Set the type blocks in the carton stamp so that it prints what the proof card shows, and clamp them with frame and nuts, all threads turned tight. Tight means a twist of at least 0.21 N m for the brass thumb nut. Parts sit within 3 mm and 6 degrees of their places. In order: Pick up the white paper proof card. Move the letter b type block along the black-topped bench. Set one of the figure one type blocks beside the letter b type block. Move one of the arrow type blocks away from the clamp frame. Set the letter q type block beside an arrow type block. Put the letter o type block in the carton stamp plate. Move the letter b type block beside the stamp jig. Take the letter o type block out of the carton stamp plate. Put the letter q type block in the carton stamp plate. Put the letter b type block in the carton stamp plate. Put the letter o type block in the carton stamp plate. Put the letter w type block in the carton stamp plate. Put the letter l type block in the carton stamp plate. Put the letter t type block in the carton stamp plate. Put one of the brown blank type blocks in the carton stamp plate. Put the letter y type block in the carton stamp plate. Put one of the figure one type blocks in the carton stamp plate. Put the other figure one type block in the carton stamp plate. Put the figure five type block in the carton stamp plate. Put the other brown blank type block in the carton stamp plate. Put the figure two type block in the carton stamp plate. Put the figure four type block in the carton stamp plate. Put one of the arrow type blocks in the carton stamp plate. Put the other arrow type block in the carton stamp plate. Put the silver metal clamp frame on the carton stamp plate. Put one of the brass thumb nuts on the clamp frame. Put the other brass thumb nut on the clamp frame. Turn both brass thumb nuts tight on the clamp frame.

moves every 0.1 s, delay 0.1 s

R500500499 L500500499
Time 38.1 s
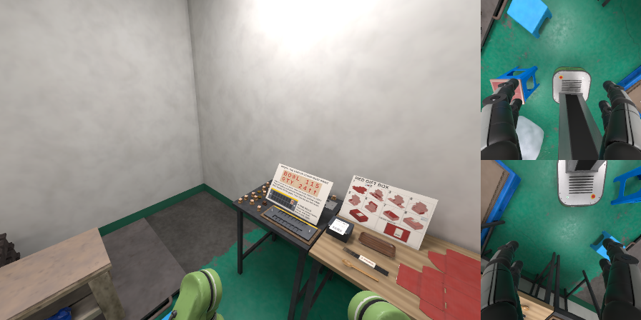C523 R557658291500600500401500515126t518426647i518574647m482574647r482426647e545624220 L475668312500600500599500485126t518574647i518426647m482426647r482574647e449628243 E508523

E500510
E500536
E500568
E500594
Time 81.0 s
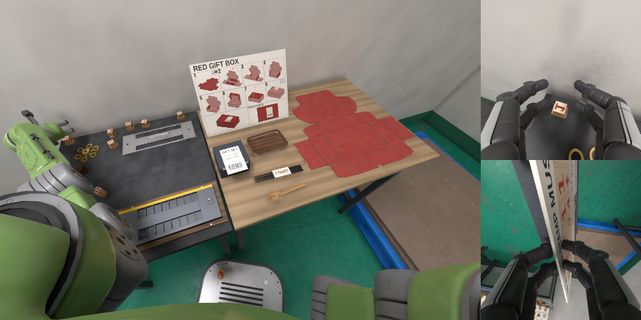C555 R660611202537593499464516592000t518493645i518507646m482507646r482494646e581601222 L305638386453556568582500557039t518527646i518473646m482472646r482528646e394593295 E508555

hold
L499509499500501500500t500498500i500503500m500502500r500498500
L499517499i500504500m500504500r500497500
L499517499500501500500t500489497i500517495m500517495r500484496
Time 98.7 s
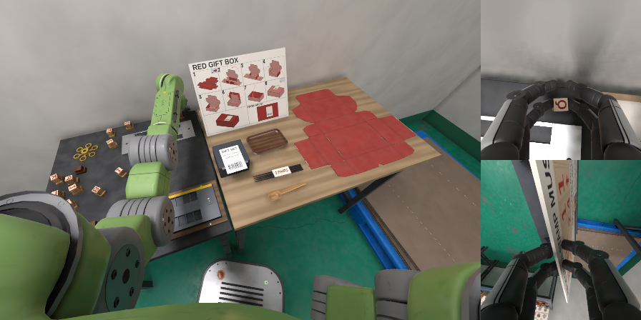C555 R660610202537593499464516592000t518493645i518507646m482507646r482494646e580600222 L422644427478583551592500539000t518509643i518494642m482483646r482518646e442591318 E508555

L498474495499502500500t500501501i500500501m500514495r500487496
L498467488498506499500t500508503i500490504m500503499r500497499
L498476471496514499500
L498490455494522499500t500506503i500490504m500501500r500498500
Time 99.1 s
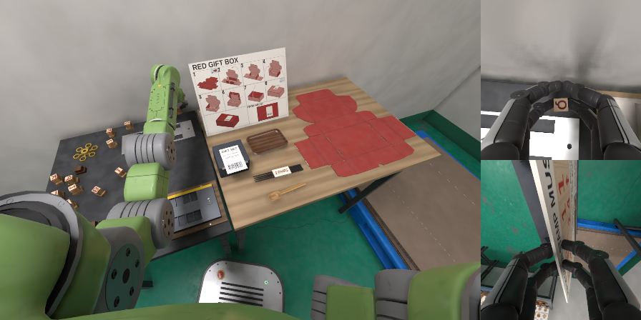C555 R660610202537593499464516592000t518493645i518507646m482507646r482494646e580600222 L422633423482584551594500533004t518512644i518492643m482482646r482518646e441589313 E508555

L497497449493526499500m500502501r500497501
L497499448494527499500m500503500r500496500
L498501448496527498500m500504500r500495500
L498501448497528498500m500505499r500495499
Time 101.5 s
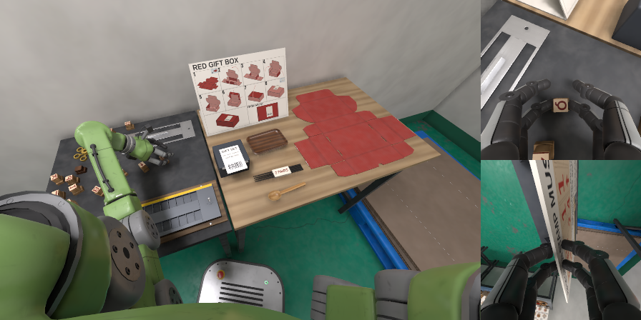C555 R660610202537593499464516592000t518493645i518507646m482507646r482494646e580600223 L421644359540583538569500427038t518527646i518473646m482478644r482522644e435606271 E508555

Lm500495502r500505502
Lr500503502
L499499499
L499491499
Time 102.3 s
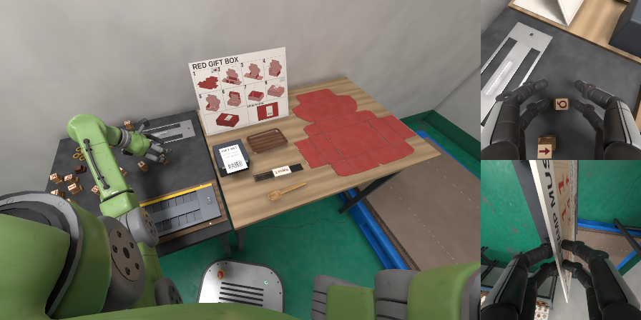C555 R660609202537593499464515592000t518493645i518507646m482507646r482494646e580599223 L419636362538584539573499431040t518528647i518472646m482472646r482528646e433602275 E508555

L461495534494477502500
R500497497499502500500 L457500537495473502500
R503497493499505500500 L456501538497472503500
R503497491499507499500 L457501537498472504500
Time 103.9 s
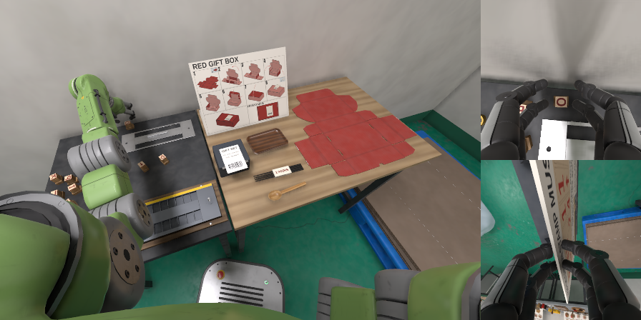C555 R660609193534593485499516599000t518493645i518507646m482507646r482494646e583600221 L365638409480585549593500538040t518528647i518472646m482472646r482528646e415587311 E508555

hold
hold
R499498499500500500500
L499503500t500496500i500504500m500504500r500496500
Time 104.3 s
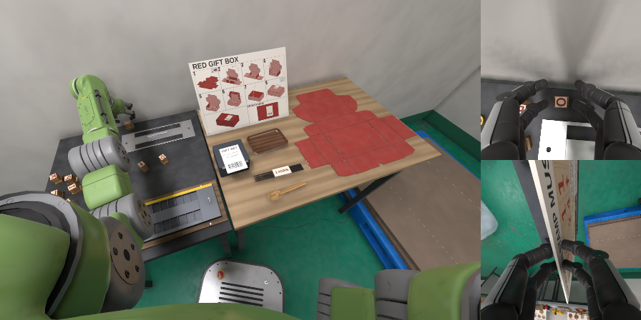C555 R660609192534593484501516599000t518493645i518507646m482507646r482494646e583600221 L365638409480585549593500538040t518528647i518472646m482472646r482528646e415587311 E508555

Re500498500 L499510500500499500500t500495500i500505500e500509501
L499515501r500496500
L499514501m500502500r500497500
L499508500t500493498i500511497m500511497r500489497
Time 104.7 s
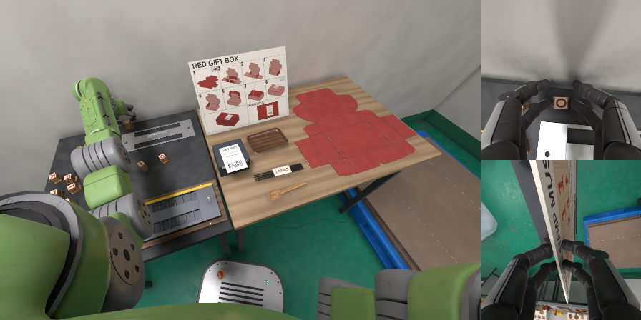C555 R660608192534593485501516599000t518493645i518507646m482507646r482494646e583599221 L365641410480585548592500538031t518523646i518476646m482476646r482524646e415589312 E508555

Lt500487496i500518494m500519494r500481494
L499501499t500501501i500499501m500500501r500501501
Lt500505502m500495502
Lm500494502r500506502
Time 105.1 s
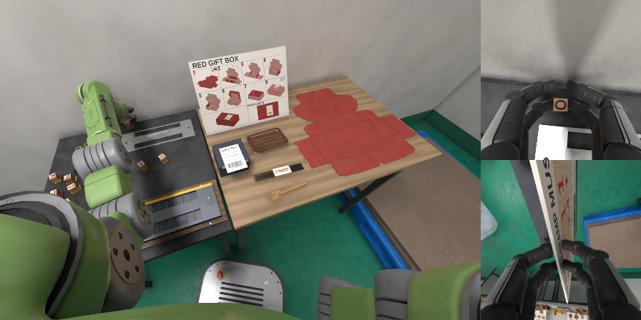C555 R660608192534593485501516599000t518493645i518507646m482507646r482494646e583599221 L365643410480585549592500538015t518517645i518485644m482481645r482519646e415590312 E508555

Lt500498501i500501501m500500501r500502501
Lt500495500i500505500m500504500
Lm500505500r500499500
Lt500499500i500501500m500503500r500498500
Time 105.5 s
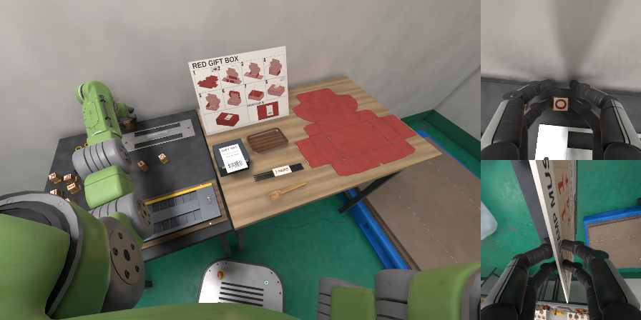C555 R660608192534593485501516599000t518493645i518507646m482507646r482494646e583599221 L365643410480585549592500538019t518518647i518482647m482480647r482523647e415590312 E508555

Lt500495498i500507497m500507497r500490497
Lt500499500i500501500m500502500r500497500
L500498499t500498499i500502499m500503499r500497499
L500490499t500496498i500506498m500509497r500491497
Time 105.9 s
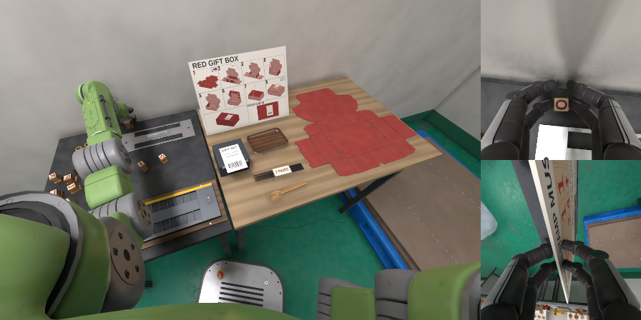C555 R660608192534593485501516599000t518493645i518507646m482507646r482494646e583599221 L365643410480585548592500538012t518514646i518486646m482482646r482520647e415590312 E508555

L501480499500501500500t500501501i500498501m500502500r500496500
L507469495497505501500t500502501r500495500e502491498
L517465489494512501500m500502501e505490498
L531477482490521502500r500494499
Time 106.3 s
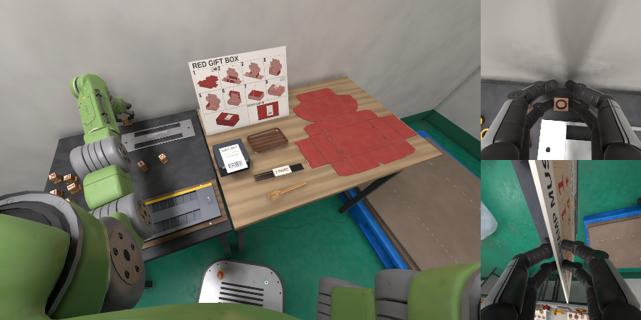C555 R660608192534593485501516599000t518493645i518507646m482507646r482494646e583599221 L368633408481586547594502533014t518515646i518485646m482482647r482519647e416587311 E508555

L542492476486529503500m500504499
L547500473486534502500m500505499
L548501473487535500500m500506498r500494498
L548502473488535499500m500506498
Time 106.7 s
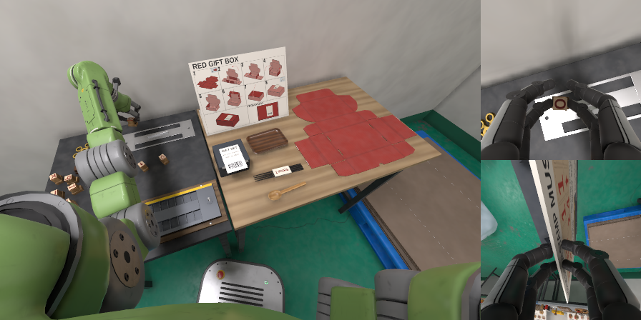C555 R660609192534593485501516599000t518493645i518507646m482507646r482494646e583600221 L384630399493592538599509495016t518516646i518484647m482481648r482518647e420588307 E508555

L547501473489536498500m500507498
L547501473491536496500
L548501473493536495500m500507497r500493498
Rt501523486r500538470 L548502473494536494500m500508497e512499493
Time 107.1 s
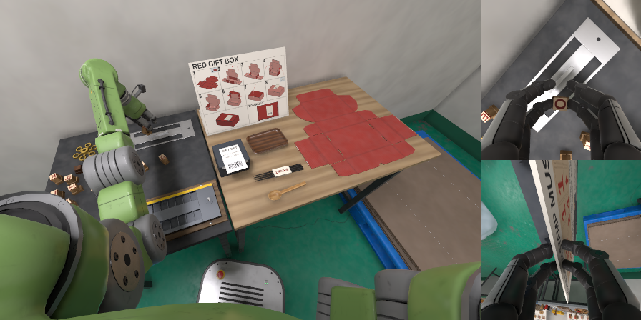C555 R660609192534593485501516599000t518493645i518507646m482507646r482494646e583600221 L408631386513597521579503439016t518516646i518484647m482481648r482518647e428587302 E508555

L547502473495536492500e511503495
L546502474497536490500m500508497r500492497e510503494
L544502475499534490500m500509497e511501493
L535501479500527491500
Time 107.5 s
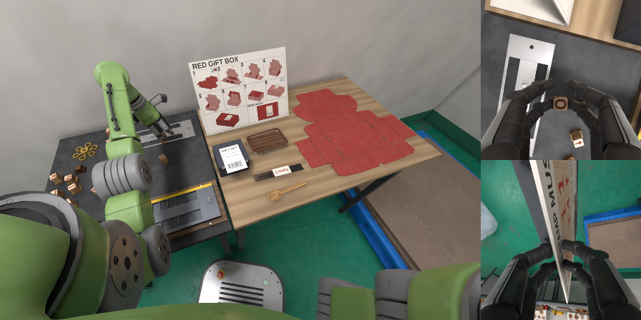C555 R660609192534593485501516599000t519493645i518507646m482507646r482494646e583600221 L429631374530595506537494407016t518516646i518484647m482482647r482518647e433589298 E508555

L524501485500519493500r500491497
L512501492499510496500m500510497
hold
Lr500490496
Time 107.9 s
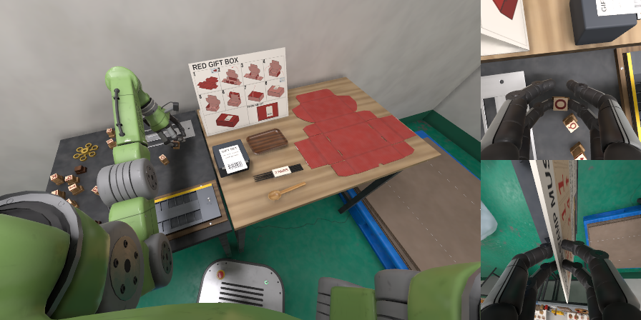C555 R660610192534593485501516599000t519493645i518507646m482507646r482494646e583600222 L438632368537593498514492401016t518516646i518484647m482482647r482518647e435589297 E508555

L499500499m500511497
L499499499500500499500
R498497499 L499498499m500512496r500490496
R498492499e501495500 L499494499r500489496e500497501
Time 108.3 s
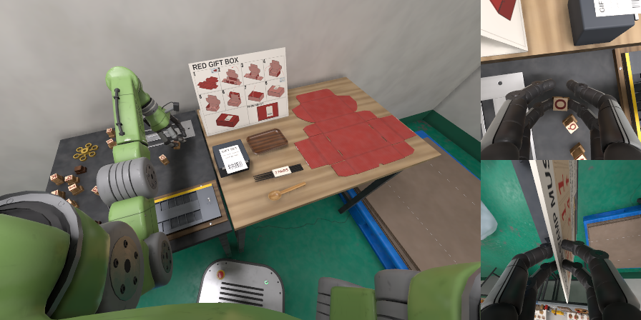C555 R660609192534593485501516599000t519493645i518507646m482507646r482494646e583600221 L438632368538593497514491401016t518516646i518484647m482482647r482518647e435588297 E508555

R499485499e502487500 L499487500e500490501
R499477499e501479500 L499480500m500512496e500482501
R498472499e501475500 L499475499r500488496e500476500
R498473499e501475500 L499476498m500513495e500476500
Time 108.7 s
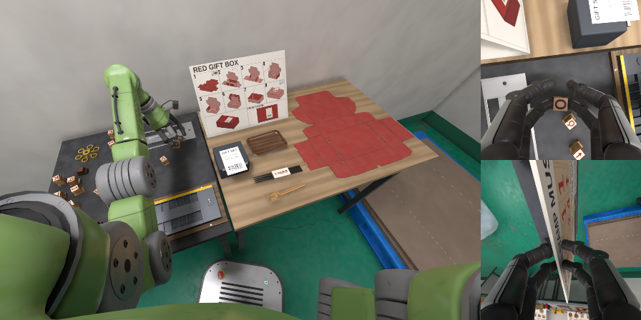C555 R660608192534593485501516599000t519493645i518507646m482507646r482494646e583598221 L438630368538593497514491401016t518516646i518484647m482482647r482518647e435586297 E508555

R498476499e500477500 L498477499e500478500
R499476500e500477500 L498478499r500487496e500479500
R499476500e500477500 L499478500m500513495e500478500
R498475499e500477500 L499478499e500478500
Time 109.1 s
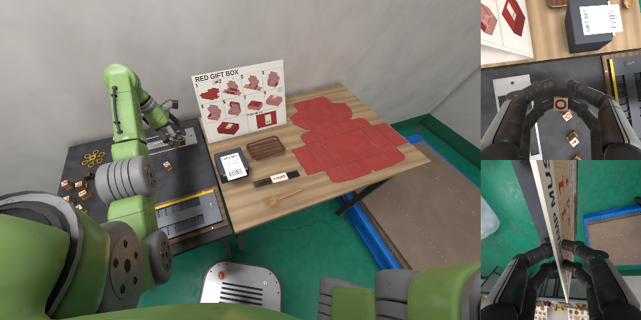C555 R660607193534593485501516599000t519493645i518507646m482507646r482494646e583598221 L438630368538593497514491401016t518516646i518484647m482483647r482518647e435586297 E508555

R498476499e500478500 L499478499m500514495r500486495e500478500
R498477499e500478500 L498479499e500479500
R498480499e499480500 L498482499r500485495e500482500
R498486499e499486501 L499488499e501487499
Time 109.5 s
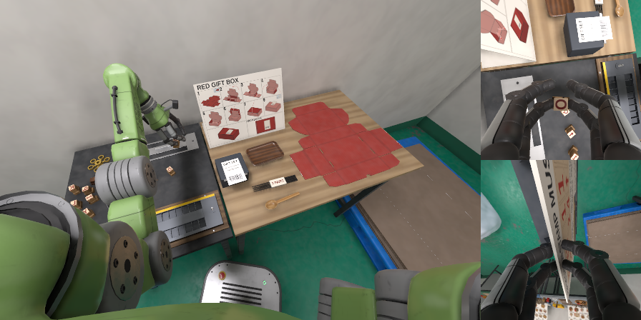C555 R660607192534593485501516599000t519493645i518507646m482507646r482494646e583598221 L438630368538593497514491401016t518516646i518484647m482483647r482518647e435587297 E508555

Re499493501 Le501494499
Lm500515495r500484495
hold
R499497499 Lr500484494
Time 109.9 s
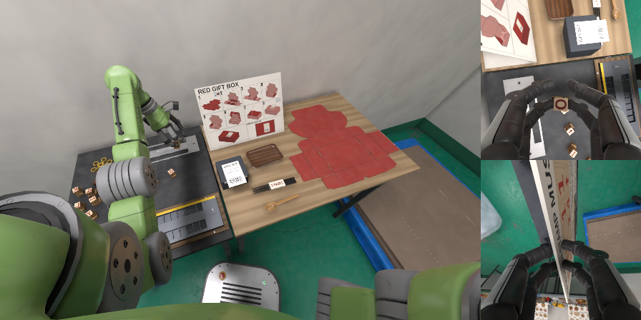C555 R660608192534593485501516599000t519493645i518507646m482507646r482494646e583599221 L438631368538593497514491401016t518516646i518484647m482482647r482517647e435588297 E508555

Lr500484494
Lm500516494
Lr500484494 B500500507
B500500519
Lm500517493r500483493 B500500532
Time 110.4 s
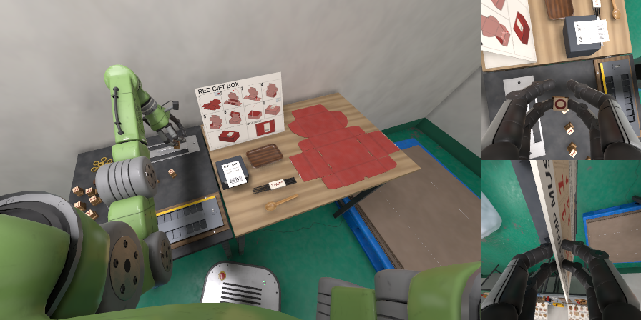C555 R660608192534593485501516599000t519493645i518507646m482507646r482494646e583599221 L438631368538593497514491401016t518516646i518484647m482482647r482517647e435588297 E508555

B500500544
B500500555
B500500563
Lm500518493 B500500569
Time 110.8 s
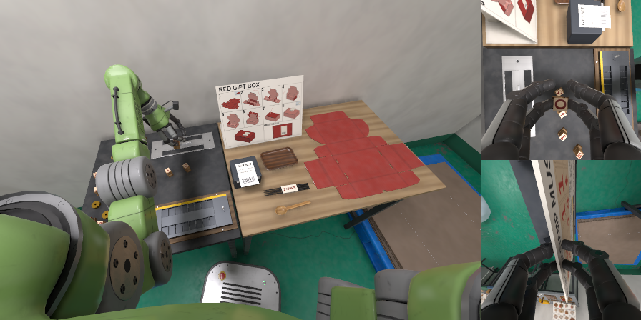C555 R660609192534593485501516599000t519493645i518507646m482507646r482494646e582599221 L438631368538593497514491401016t518516646i518484647m482483647r482517647e435588297 E508555

Lr500482493 B500500573
B500500575
Lr500482492 B500500574
B500500569
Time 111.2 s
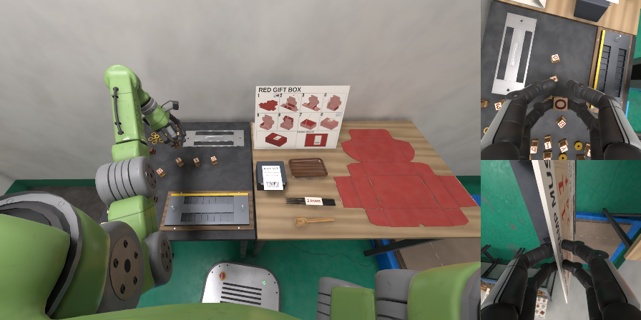C555 R660608192534593485501516599000t519493645i518507646m482507646r482494646e583599224 L438631368538593497514491401016t518516646i518484647m482483647r482517647e433588295 E508555

Lm500519492 B500500563
Lr500482492 B500500555
B500500544
Lr500481492 B500500532
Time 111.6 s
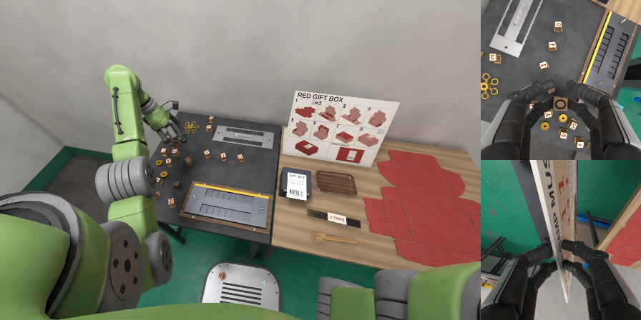C555 R660608192534593485501516599000t519493645i518507646m482507646r482494646e583599221 L438631368538593497514491401016t518516646i518484647m482483647r482517647e435588297 E508555

Lm500520492 B500500519
hold
hold
Lr500480492 B500500500
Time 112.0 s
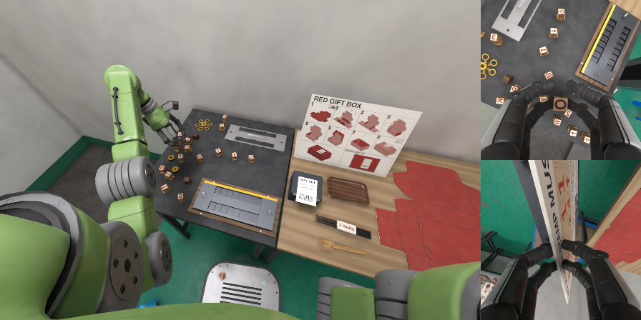C555 R660608192534593485501516599000t519493645i518507646m482507646r482494646e583599221 L438631368538593497514491401016t518516646i518484647m482483647r482517647e435588297 E508555

hold
hold
L500501498m500521491
Re500498500 L511504493501501500500e506510493
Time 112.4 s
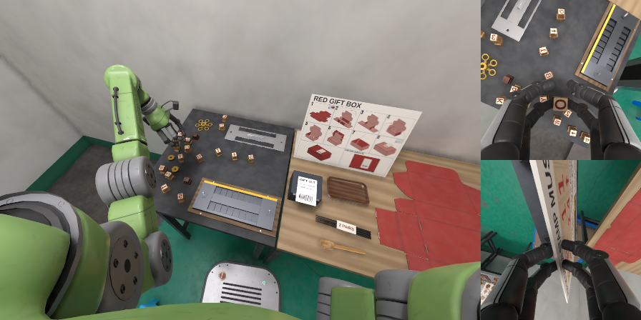C555 R660608192534593485501516599000t519493645i518507646m482507646r482494646e583599221 L438631368538593497514491401016t518516646i518484647m482483647r482517647e435588297 E508555

L524508488502503500500
L538512481503504501500r500479491
L548514477503504501500
L552517475503505501500m500522491
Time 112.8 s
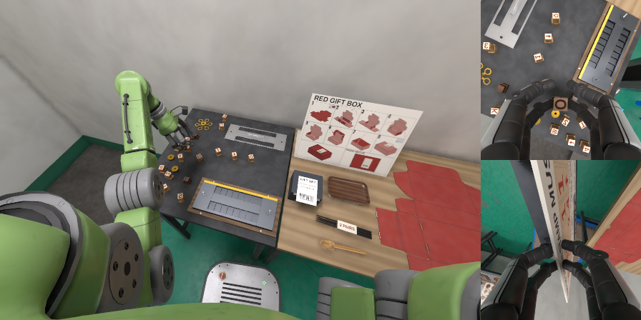C555 R660607192534593485501516599000t519493645i518507646m482507646r482494646e583598221 L451635362536593499510495401016t518516646i518484647m482483647r482517647e443595287 E508555

L553518475503506501500
L552518475503506500500
L550518473503507501500r500478491
L549519470504508501500
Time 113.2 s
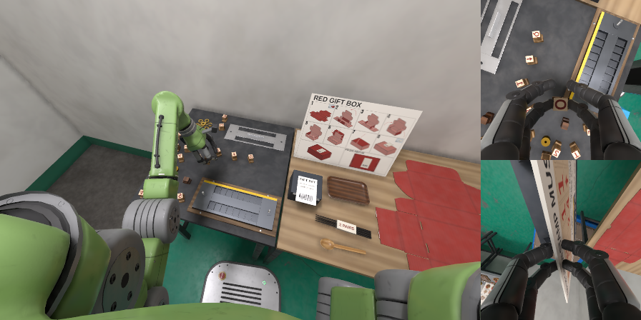C555 R660608193534593485501516599000t519493645i518507646m482507646r482494646e582598222 L474642351534594501502501400016t518516646i518484647m482483647r482517647e450604274 E508555

L547519467506509501500
L546519464506511502500m500523490
L545519464506511503500
L545519465506511503500
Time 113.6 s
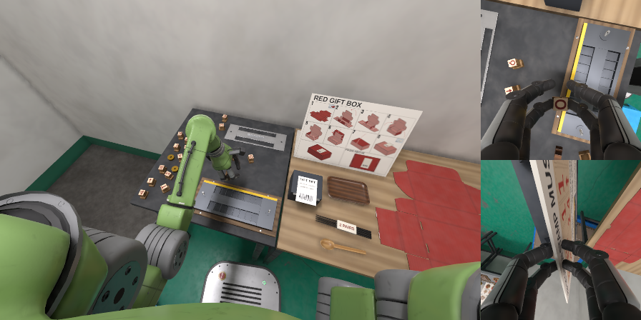C555 R660608193534593485501516599000t519493645i518507646m482507646r482494646e582598222 L496651336531595505487509401016t518516646i518484647m482483647r482517647e453611261 E508555

L543518465506511502500r500477491
L537515470505509501500
L528512477503507501500
L514516488501504501500m500524490r500477490
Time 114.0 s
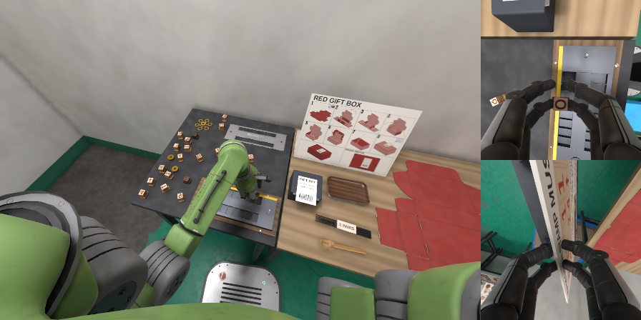C555 R660608193534593485501516599000t519493645i518507646m482507646r482494646e582598222 L512657324528596509473517405016t518516646i518484647m482483647r482517647e452614256 E508555

L501521497
L497515501500500499500
Lr500476490
L498500500
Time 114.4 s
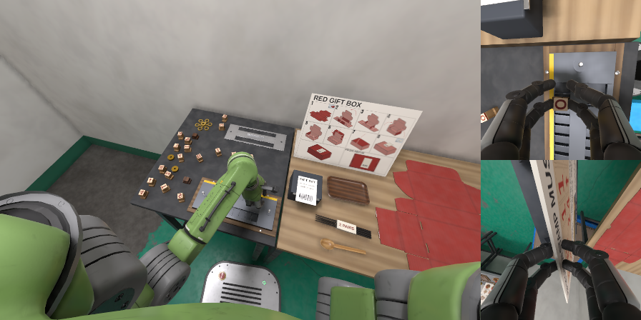C555 R660608193534593485501516599000t519493645i518507646m482507646r482494646e582598222 L515665321527596509470517406016t518516646i518484647m482483647r482517647e452617254 E508555

Lm500524489
hold
Lm500525489r500476489
hold
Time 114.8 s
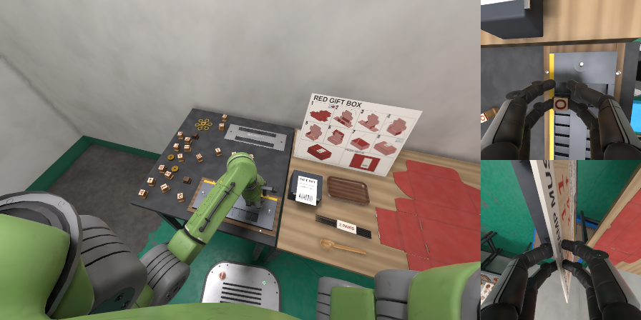C555 R660608193534593485501516599000t519493645i518507646m482507646r482494646e582598222 L515665321528596509470517406016t518516646i518484647m482483647r482517647e452617254 E508555

hold
Lr500475489
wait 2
L498499501
hold
L499500500m500526488r500475488
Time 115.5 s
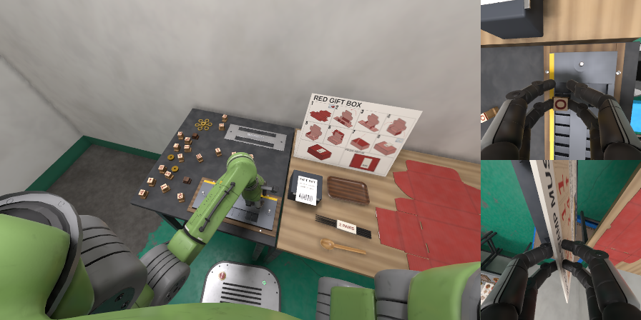C555 R660608193534593485501516599000t519493645i518507646m482507646r482494646e582598222 L515665321528596509470517406016t518516646i518484647m482483647r482517647e452617254 E508555

hold
Lr500474488
hold
L499501499500501500500
L499504499500502500500
L499506498501502500500m500527488
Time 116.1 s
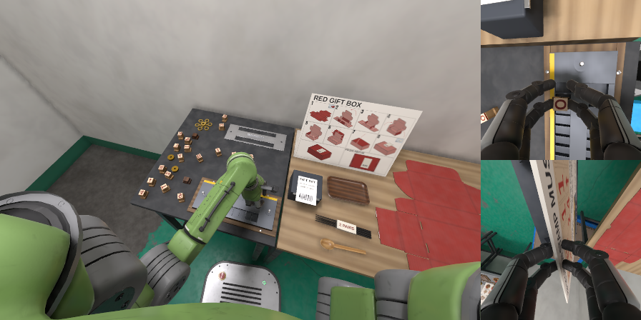C555 R660608193534593485501516599000t519493645i518507646m482507646r482494646e582598222 L515665321527596509469517407016t518516646i518484647m482483647r482517647e452617254 E508555

L500505497
L499503497499500497500
L496502498497501492500
L494501501494501489500r500474487
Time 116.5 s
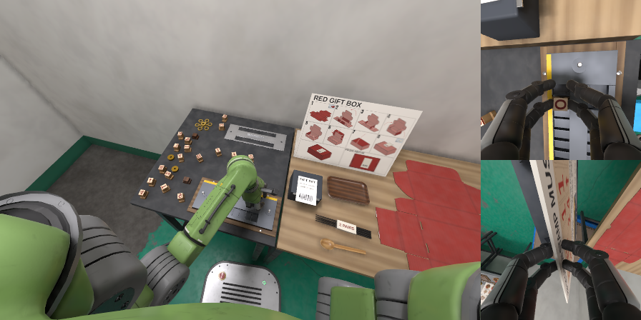C555 R660608193534593485501516599000t519493645i518507646m482507646r482494646e582598222 L515667320529595508468518407016t518516646i518484647m482483647r482517647e451618253 E508555

L494502504488500488500
L494503506485500489500m500528487r500474487
L495504506485500490500
L496504505489500492500
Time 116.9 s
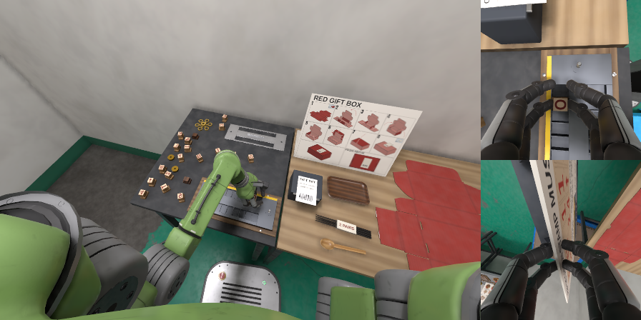C555 R660608193534593485501516599000t519493645i518507646m482507646r482494646e582598222 L514667321544589494470509405016t518516646i518484647m482483647r482517647e452618256 E508555

L497501503495500496500
L497499501m500528487
Lr500473487
hold
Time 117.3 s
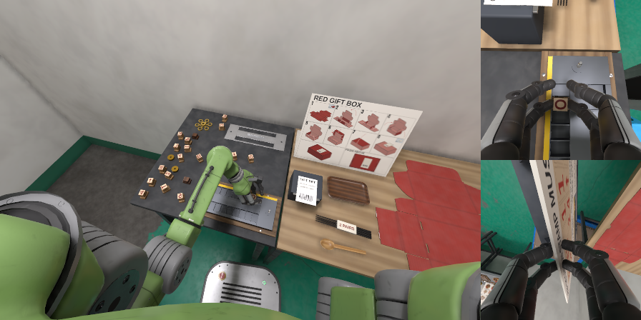C555 R660608193534593485501516599000t519493645i518507646m482507646r482494646e582598222 L513668322550585485470501405016t518516646i518484647m482483647r482517647e452618260 E508555

Lm500529487
hold
L499500500t500505500i500495500m500524488r500478489
Lt500511500i500489500m500517490r500485491
